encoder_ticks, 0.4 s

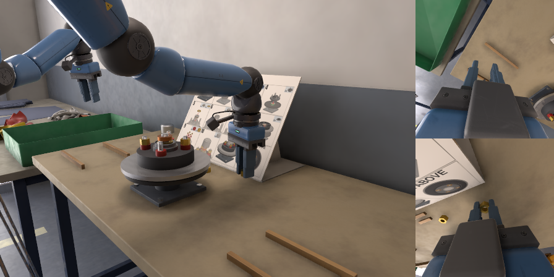R joints -1 31 50 1 -81 14, 607 -202 41, 0 1 -100, -22 -97 -1, 20. L joints 25 8 110 0 -110 0, 460 396 186, 14 7 -99, 42 -91 0, 30. Torso joints 837. Base. Camera 32 -735 341, 62 74 -26, 76 -65 -2
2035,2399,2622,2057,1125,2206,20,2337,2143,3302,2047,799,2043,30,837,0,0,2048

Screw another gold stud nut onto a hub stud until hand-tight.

1982,2315,2915,2053,914,2110,0,2337,2144,3301,2047,800,2044,30,837,0,0,2048
